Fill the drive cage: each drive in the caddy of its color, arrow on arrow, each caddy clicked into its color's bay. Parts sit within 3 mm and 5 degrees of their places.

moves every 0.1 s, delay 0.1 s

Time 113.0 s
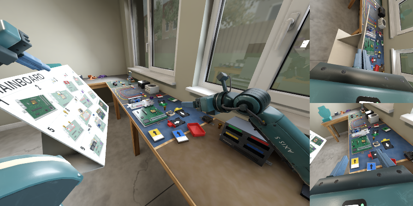C526 R544554359462542582591500542084e598572260 L410512339510565575581450531002e381525245 E529526

R496545524495507498500
R497547518496506499500
R498549512497505499500
R499550507497505499500
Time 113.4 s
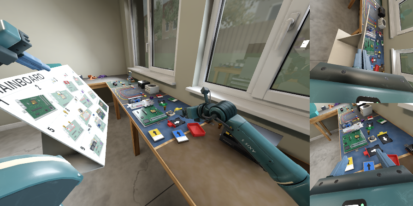C526 R543575368471548583594500533084e591578261 L410512339510565575581450531002e381525245 E529526

R500550505497504499500
R500549503497504499500
R501546501498503499500
R501536500499502500500
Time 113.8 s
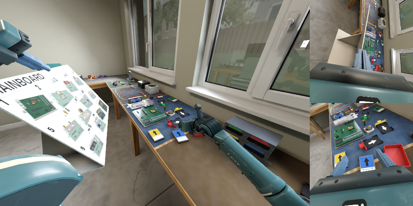C526 R542596370477552582596500527084e586586259 L410512339510565575581450531002e381525245 E529526

R501522500499502500500
R500510499
hold
R500500500
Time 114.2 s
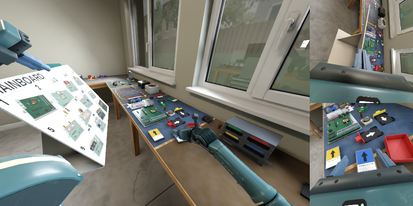C526 R543605370479553582597500525084e585588258 L410512339510565575581450531002e381525245 E529526

R500500500
R500500500
R500504502
R500509505500499500500
R500515508
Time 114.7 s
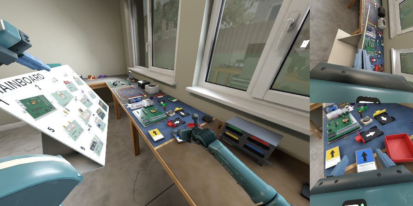C526 R543606371478553582597500526084e584588258 L410512339510565575581450531002e381525245 E529526

R501520510
R500522508500499500500
R500519504
R500514501
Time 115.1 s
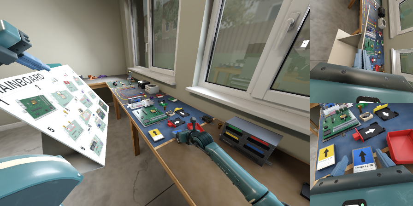C526 R543615374477553582596500527084e581589259 L410512339510565575581450531002e381525245 E529526

R500509500
R500504500
hold
hold
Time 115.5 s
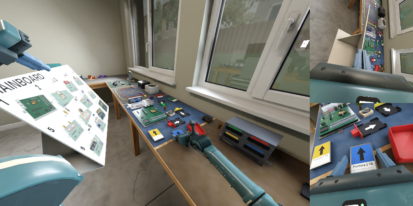C526 R543618374477553582596500527084e581590259 L410512339510565575581450531002e381525245 E529526

R500499500500500501460
R500499500500500501460
R501500500500500500460
R500500500500500500460
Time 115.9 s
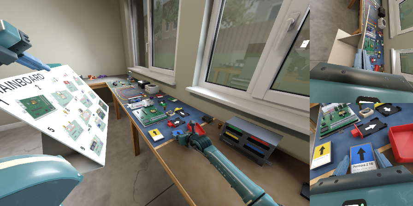C526 R543618374477553582596500527070e581590259 L410512339510565575581450531002e381525245 E529526

R500499500500500500490
R500494500500500500490
R500487500500500500490
R500476500
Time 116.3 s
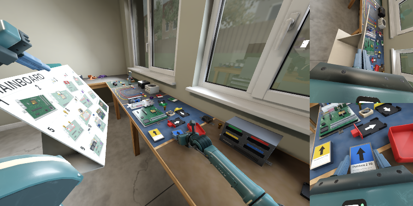C526 R543617374477553582596500527069e581589259 L410512339510565575581450531002e381525245 E529526

R500469499
R500473499
R500482500
R500491500
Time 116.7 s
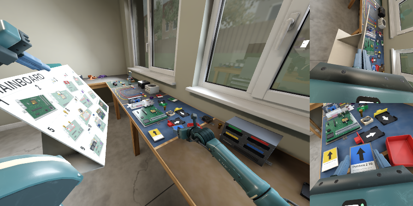C526 R543606374477553582596500527069e583586261 L410512339510565575581450531002e381525245 E529526

hold
hold
hold
R505497495500498500500
R512494489500495500500
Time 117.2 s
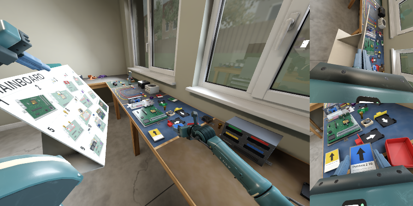C526 R543604374476553582596500527069e585586260 L410512339510565575581450531002e381525245 E529526

R522489482500491499500
R529486475500487499500
R533484471500485500500
R535484469500484500500
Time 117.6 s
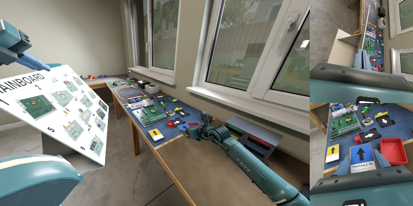C526 R553600365465553577591500542069e600583252 L410512339510565575581450531002e381525245 E529526

R535483469500484500500
R536483469500484500500
R536483469501484500500
R537483468501484500500e517495481
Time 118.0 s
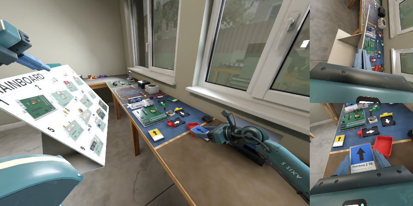C526 R569592351448553567579500562069e612579242 L410512339510565575581450531002e381525245 E529526

R537484468500485500500e514494485
R536484468499485500500
R535484469500485500500
R534485471500485500500
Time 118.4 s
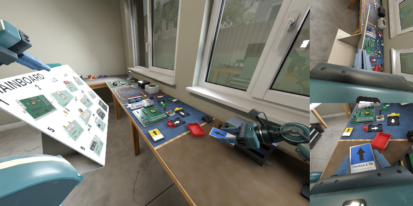C526 R584585337434553553563500578069e617575236 L410512339510565575581450531002e381525245 E529526

R526488478500489500500
R516492486500493500500
R508496493
hold
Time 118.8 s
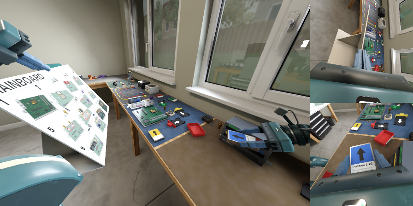C526 R594580329427553543551500586069e620572235 L410512339510565575581450531002e381525245 E529526

hold
hold
R500500499 B501499495
B502496482
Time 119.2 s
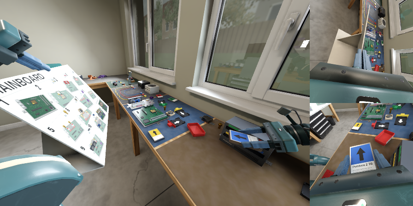C526 R594580329427553543550500586069e620572235 L410512339510565575581450531002e381525245 E529526

B504493464
B505489449
B506487441
B506487442
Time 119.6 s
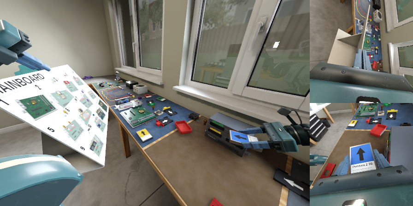C526 R594580329427553543551500586069e620572235 L410512339510565575581450531002e381525245 E529526

B506489449
B504492462
B502496480
R499499500500499500500 B504498489
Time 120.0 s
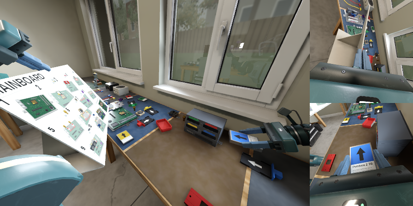C526 R594581329427553543551500586069e619572235 L410512339510565575581451531002e381525245 E529526

B511496481
B521491463
B529486448
B534484441
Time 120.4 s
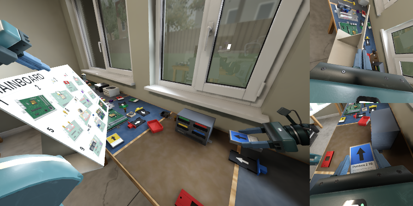C526 R594580329427553543550500587069e620572235 L410512339511565575581450531002e381525245 E529526

B533485442
B528487450
B519491465
B509496483
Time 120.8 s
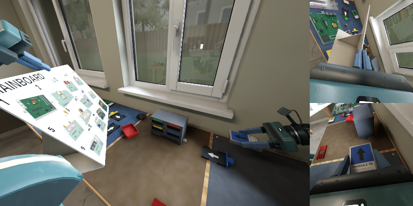C526 R594581329426553542550500587069e619572235 L410512339510565575581451532002e380525245 E529526

hold
hold
hold
hold
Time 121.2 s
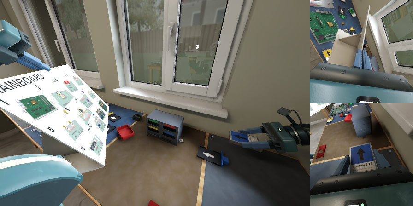C526 R594581329427553542550500587069e619572235 L410512339510565575581451531002e381525245 E529526

hold
hold
R500505499
R500511499
R500521498
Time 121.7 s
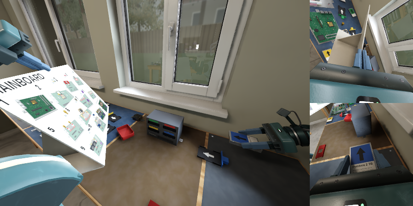C526 R594583329426553542550500587069e619573235 L410512339510565575581450531002e381525245 E529526

R501528497
R501534497
R500534497
R500534497
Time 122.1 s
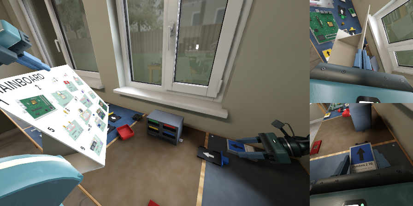C526 R594597327427553542550500587069e618579232 L410512339510565575581450531002e381525245 E529526

R500531497
R500523498
R500514499
R500506499
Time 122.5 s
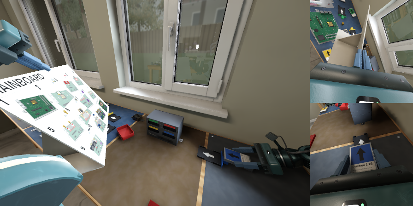C526 R595608326427553542550500587069e616583231 L410512339510565575581450531002e381525245 E529526

hold
R500499500
hold
R499499500499500500500
R494499503498500500500
R487499507497500499500
